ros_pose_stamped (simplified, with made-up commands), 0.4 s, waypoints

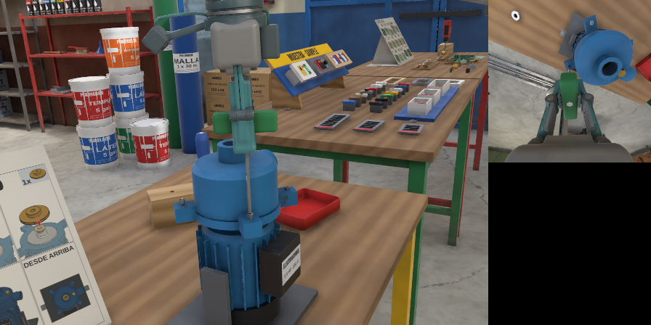R 767 223 308, -2 -2 -100, 47 -88 1, 20. Base. Camera 490 680 451, 50 -81 -31, -86 -51 -5
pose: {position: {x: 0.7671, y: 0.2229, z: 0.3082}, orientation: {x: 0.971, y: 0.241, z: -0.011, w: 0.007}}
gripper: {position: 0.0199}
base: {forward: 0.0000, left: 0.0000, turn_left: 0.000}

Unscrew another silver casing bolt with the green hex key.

pose: {position: {x: 0.7671, y: 0.2229, z: 0.3022}, orientation: {x: 0.971, y: 0.237, z: -0.011, w: 0.007}}
gripper: {position: 0.0110}
base: {forward: 0.0000, left: -0.0001, turn_left: 0.000}
